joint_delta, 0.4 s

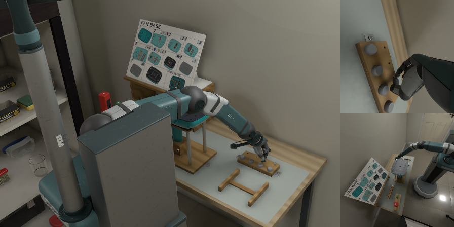R joints 96 87 52 2 -42, -26 -712 25, -42 -10 -90, 45 -89 -11, 0, tips 18 34 107, 20 53 108, 7 44 69. Torso joints 716. Base. Camera -866 448 1194, 66 -52 -54, -65 -76 -7

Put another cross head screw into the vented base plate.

R500485523485499500t501507497i501493497m500500495
